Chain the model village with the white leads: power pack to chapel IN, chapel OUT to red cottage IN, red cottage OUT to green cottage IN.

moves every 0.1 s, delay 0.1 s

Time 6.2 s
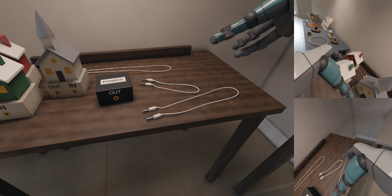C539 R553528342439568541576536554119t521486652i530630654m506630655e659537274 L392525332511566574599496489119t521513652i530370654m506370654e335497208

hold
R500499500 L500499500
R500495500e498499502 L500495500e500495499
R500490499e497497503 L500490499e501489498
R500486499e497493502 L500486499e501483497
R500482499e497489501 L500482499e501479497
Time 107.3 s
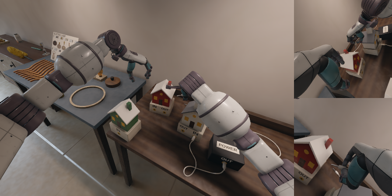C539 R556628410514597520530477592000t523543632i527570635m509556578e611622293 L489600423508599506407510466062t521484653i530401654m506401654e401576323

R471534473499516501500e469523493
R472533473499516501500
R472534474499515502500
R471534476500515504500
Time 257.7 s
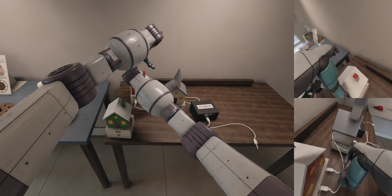C539 R499649427480593531597524490013t524534633i526582635m509554593e550610324 L486600456509598519590501456119t520544631i530341631m505341632e444557337

R503500497500498500500 L499501498499502500500t500495504i500503504m501504504
R508500491500494501500 L498500495498507501500t500494504i500505505m501505505
R513500485499490501500e530511491 L498500492497511503500i500505505m500505505
R517500481499488501500e537511489 L498499490497514503500t500497503i500506505m500505505
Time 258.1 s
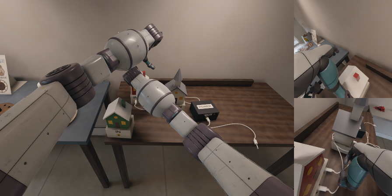C539 R500649426479593530597524492013t524534633i526582635m509554593e553612322 L486600456509598518589500454119t521543632i530341632m506342634e442558337

R520498479500486501500 L498498489496515503500t500497504i500501500m499500500
R522499477500484501500 L496499489495516504500t500495504i500504502m500502501
R524499477499483501500 L497500488495518504500t500499500i500501501m500502501e475499497
R526498479499484501500 L497499488496518504500t500498502i500499499m500501500e473498496
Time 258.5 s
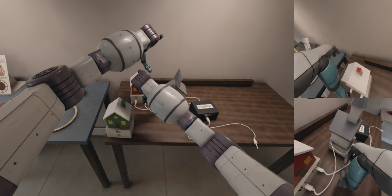C539 R508649416472593525596525514013t524534633i526582635m509554593e571617317 L485599451506599510575502434119t521537637i530347636m505346637e432559336

R527497480499484501500 L496499487496517505500t500492505i500504502m500503501
R529497481499483501500 L496500486496517505500t500501500i500500501m500501501
R532497484499483501500e547496482 L497500486496517505500t500500501i500499500m500499500
R534496486499483501500e547493482 L497500486497517505500t500495503i500503502m500502501
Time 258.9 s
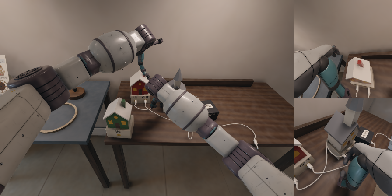C539 R519648407466593516589526537013t524534633i526582635m509554593e590619309 L483599445500600504555503416119t522532641i530350638m506349639e422558334

R535495487499483501500e546491481 L497501485498518505500t500502500i500500501m500500501
R537495488499484501500e546489480 L496502484497518505500t500499500i500502501m500501501
R539495490500484500500 L495501484498517505500t500495502i500505502m500503501
R540494492500483500500 L495501484498517506500t500503498i501500500m500500501
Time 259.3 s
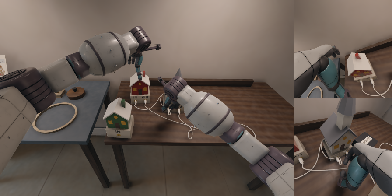C539 R534646401463593506577527557013t524534633i526582635m509554593e610616301 L481599438492600501530504405119t521533641i530349639m506349640e412558331

R541495492500483501500 L496503483498517506500i500498500m500499500
R543495494500484501500 L496502483499517506500
R544494495501484500500 L496503482500517506500e476497491
R544494495501484500500e538476477 L495503481500517506500e476496490
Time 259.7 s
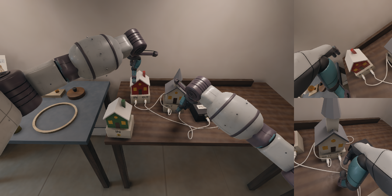C539 R551643397462593497561527575013t524534633i526582635m509554593e627609291 L479600431483598503505504400119t521535639i530349639m506349640e402558328

R544496495501483501500 L494503480500517506500e477498489
R545495495501484501500 L495503480500518505500e477499488
R544497494501484501500 L495505480501517505500
R543498494502484500500 L494505479501517506500
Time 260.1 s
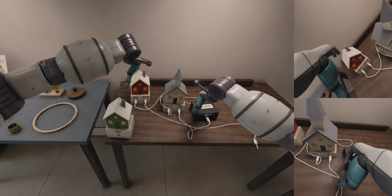C539 R570641394464593489540526588013t524534633i526582635m509554593e643599281 L477601423475596510478504403119t521536639i530349639m506349640e392557323

R543499494502484500500 L493505478501517506500
R542500493502484501500 L494505478502517505500
R541501492502484501500 L494505477503517505500
R539502490502484501500 L493505476503517505500
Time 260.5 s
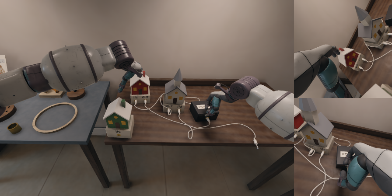C539 R586641392467593484521524595013t524534633i526582635m509554593e653590272 L475603415471594519456504410119t521536639i530349639m506349640e382557317

R538503489503484501500 L492506475503517505500e475496482
R537504488503484502500 L492506474503517505500
R536506486503483502500 L492506472504517505500
R536506485503483502500 L492509471504517505500
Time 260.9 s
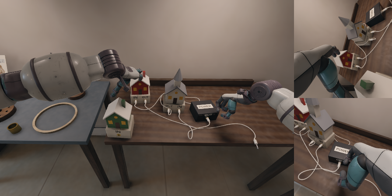C539 R605642386470593479494520598013t524534633i526582635m509554593e659583264 L471605404470589534432504427119t521536639i530349639m506349640e371556309

R536508484502484502500 L491511470504517505500
R535508484502484502500 L490513469504517504500
R535510483503484503500 L490517468505517504500
R534510483503484503500 L489521468505517503500e475502470
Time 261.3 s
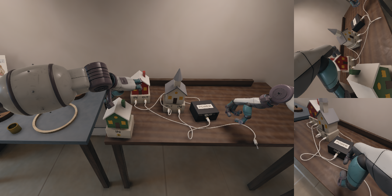C539 R618644380472593477472516595013t524534633i526582635m509554593e662579258 L468608393473585546417503444119t521536639i530349639m506349640e360558298

R534511482502484503500 L489524468506517503500e476502469
R535511482502484503500 L488527469506517503500
R536511482502484504500 L489532469506517503500
R535512481501483504500 L489533471506517502500
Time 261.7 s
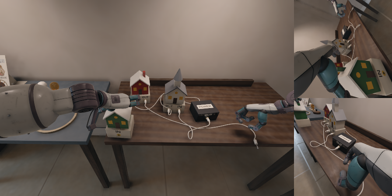C539 R635649372474593474448509585013t524534633i526582635m509554593e663580255 L464619378483578561404502471119t521536639i530349639m506348640e350559285

R535512482501483503500e494508510 L489534472507516501500
R536512483501484503500e493507514 L488535472507516501500
R530517486500486503500 L490537480506515501500
R520524491500489503500 L493537496505512501500
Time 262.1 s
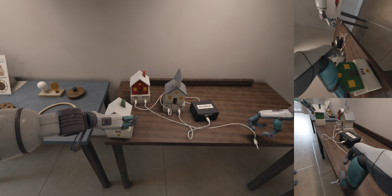C539 R651653364474592471429502570013t524534633i526582635m509554593e661583258 L460633366497570571400501495119t521536639i530349639m506348640e343562272

R509528497499492501500 L497535509502507501500
R501527502499496500500 L500527517500503500500
R497519504499498499500 L501516515
R497509502 L500506507500500500500
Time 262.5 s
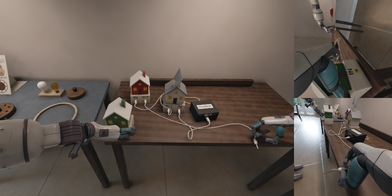C539 R656662361474592469421499562013t524534633i526582635m509554593e655590265 L458646367505567574400500507119t521536639i530349639m506348640e344565273

L500500500
hold
hold
hold
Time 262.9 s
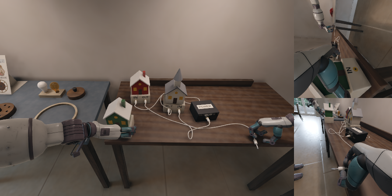C539 R655666362475592468421500561013t524534633i526582635m509554593e654591267 L459648370505567574400500507119t521536639i530349639m506348640e345565274

hold
R500500501 L500499501
R500499501
hold
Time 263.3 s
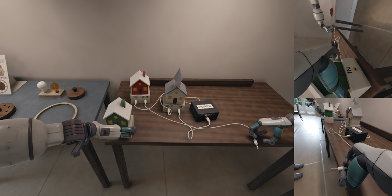C539 R655666362476592468421500561013t524534633i526582635m509554593e654591266 L459648370505567574400500507119t521536639i530349639m506348640e345565274

hold
hold
R499501500t500498500i499503500 L500500501
R498502500
R496503501i500502500
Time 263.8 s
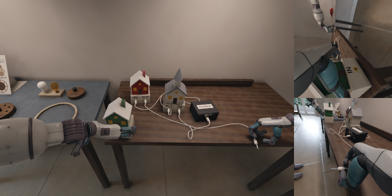C539 R655666362476592468421500561015t524533633i526583635m509554593e654591267 L459648370505567574400500507119t521536639i530349639m506348640e345565274

R495504501
R495504501
R496505501499500501500
R497505501
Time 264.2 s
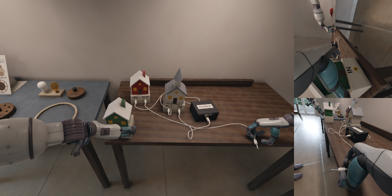C539 R653668363475592468421500561016t524532633i526584635m509554593e654592267 L459648370505567574400500507119t521536639i530349639m506348640e345565274

R497505501
R498505501
R499506500
R500506500
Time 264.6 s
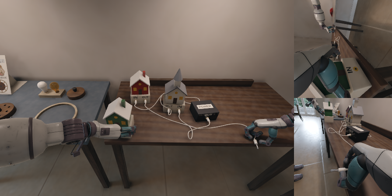C539 R652670363475591467421500561016t524532633i526584635m509554593e652594268 L459648370505567574400500507119t521536639i530349639m506348640e345565274

R500505500
R500506500
R500506500
R500500500t500499501
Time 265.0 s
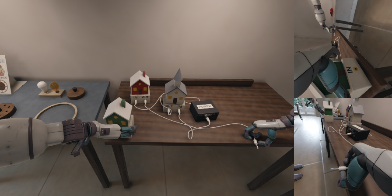C539 R652672363475591467421500561016t524532633i526584635m509554593e651595269 L458648370505567574400500507119t521536639i530349639m506348640e345565274

hold
hold
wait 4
Rt499504500i500496500
Rt499505500i500495500
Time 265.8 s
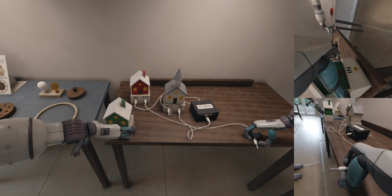C539 R652672363475591467421500561017t524532633i526584635m509554593e652595269 L459648370505567574400500507119t521536639i530349639m506348640e345565274

Rt500505500
Ri501495500
Ri501495500
Rt500501500i501495500
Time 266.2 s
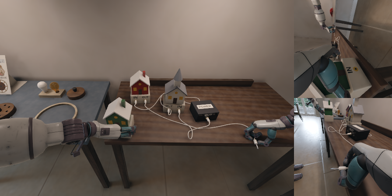C539 R652672363475591467421500561009t524537633i526579635m509554593e652595269 L458648370505567574400500507119t521536639i530349639m506348640e345565274

Rt499502500i500495500
Rt499503500i500495500
Rt499504500i500495500
Rt500504500i501495500
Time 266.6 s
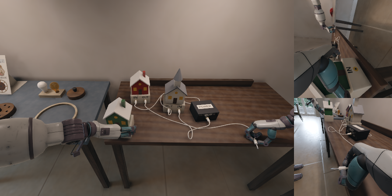C539 R652672363475591467421500561004t524539633i527573635m509554593e651595269 L459648370505567574400500507119t521536639i530349639m506348640e345565274

Rt500499500i500499500
Rt500501499i500498499m500500498
Rt500502498i500498498m500499496
R500501500
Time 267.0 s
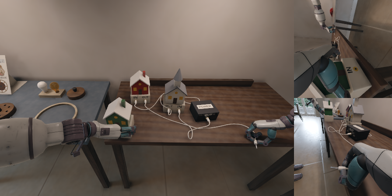C539 R652672363475591467421500561002t524540633i527570636m509554593e651595269 L459648370505567574400500507119t521536639i530349639m506348640e345565274

Rt501504499i501497499m500500496
R499501500t500503500i500498500m500500496
hold
R500501499t500502500m500501497
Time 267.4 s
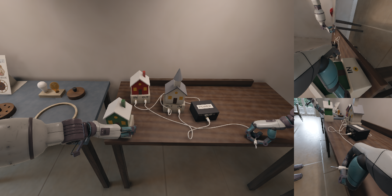C539 R652672363475591467421500561001t524540633i527570635m509554588e651595269 L459648370505567574400500507119t521536639i530349639m506348640e345565274

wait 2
Rt500503499m500500499
Ri501497498m500500499
Rt500504499i501496498m500500498
Rm500501497
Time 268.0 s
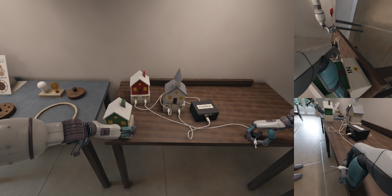C539 R652672363475591467421500561001t524541633i527570635m509555584e652595269 L459648370505567574400500507119t521536639i530349639m506348640e345565274

hold
L501503503
L503507508
R500501500500501500500 L504511512
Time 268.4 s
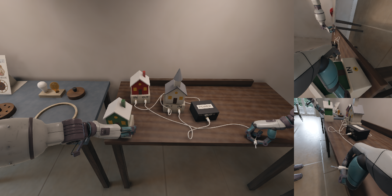C539 R652672363475591467421500561001t524541633i528570635m509556581e652595269 L459648371505567574400500507119t521536639i530349639m506348640e345565275

L503512514
R500501500500500500500 L502512513
L501510511
L500506508
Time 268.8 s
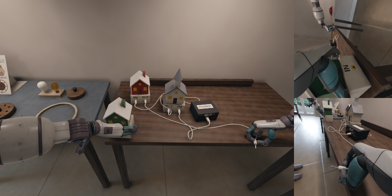C539 R652672363475591468421500562001t524541633i528570635m509556581e652595268 L460653376505567574400500507119t521536639i530349639m506348640e348568279

hold
Lt500499501
hold
Li500501501
Lt501500500i500505504m500504504
Li500508506m500508506
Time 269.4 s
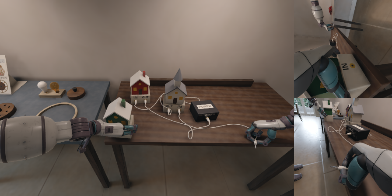C539 R652672363475591468421500561001t524541633i528570635m509556581e652595268 L460655378505567574400500507119t521537639i530349639m506348640e349568281

Li500510508m500511508
L500501501500500500500i500511508m500511508
Li500507504m500511507
Lt500494503m500501499
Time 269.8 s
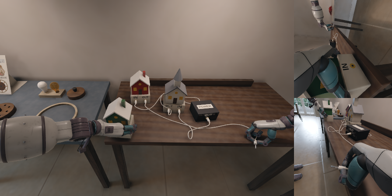C539 R652672363475591468421500561001t524541633i528570635m509556581e652595268 L460655378505567574400500507119t522537638i530356646m506359648e349568281

L498502502t500483509i500514504m500502498
Lt501473512i500520506m500505498
Lt501473511i500521506
Lt502473509i500523507m500509503
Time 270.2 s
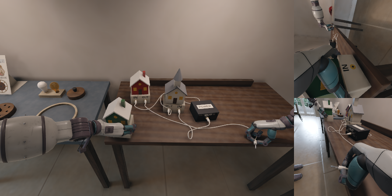C539 R652672363475591468421500561001t524541633i528570635m509556581e652595268 L460655378505567574400500507119t520529644i529363648m506364649e349568281

Lt503472508i500524507m500507503
hold
Lt504473507
L501503501501499500500
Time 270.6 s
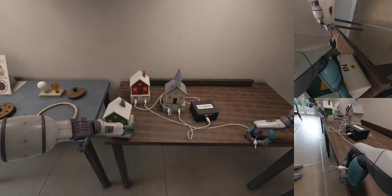C539 R652672363475591468421500561001t524541633i528570635m509556581e652595268 L460654378505567574400500507119t519525645i530364649m506369651e349568281

L504505502
L507505504
L511505505500499500500t502473507i499524507
Rt500502499i500497499 L516505508
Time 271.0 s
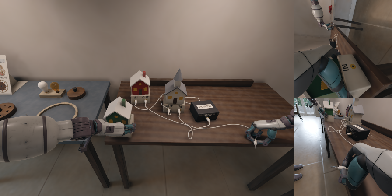C539 R652672363475591468421500561001t524541633i528570635m509556581e652595269 L461654379504566575400499507119t520525646i530363649m506368651e350569282

Rm500499502 L520504511
Rm500499503 L525504514
L529505516501499499500
Ri500498499m500500502 L532505518
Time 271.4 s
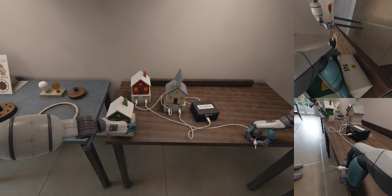C539 R653671363475591468421500561001t524541633i527570635m509555583e653595270 L465654381502567575400498505119t524528645i530365650m506371651e354572285

L532505518500501498500
L533505518
L532505517500501498500
L533506517
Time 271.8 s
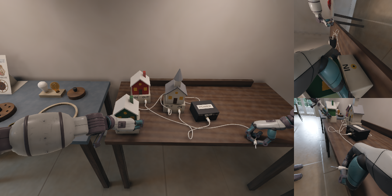C539 R652672363475591468421500561001t524541633i527570635m509555585e652595269 L473654386499567575400497502119t525528645i529365650m506371652e359577290

R501503502 L534506517
L534505517500502498500
L534505516
L534506517
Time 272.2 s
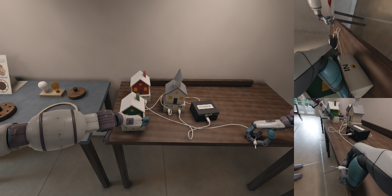C539 R652671363475591468421500561001t524541633i527570635m509555585e653595269 L481654391498566575400497500119t525528645i529366650m506372652e367582296

L533506516501503497500
L532506515500502497500
L530506514
L528505513
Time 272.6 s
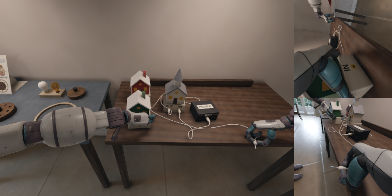C539 R652671363475591468421500561001t524541633i527570635m509555585e653595269 L489654395497566575400497499119t525529645i529366650m506372652e374585302

L525505511
L524506510501503498500
L521506509
L518505507500503497500
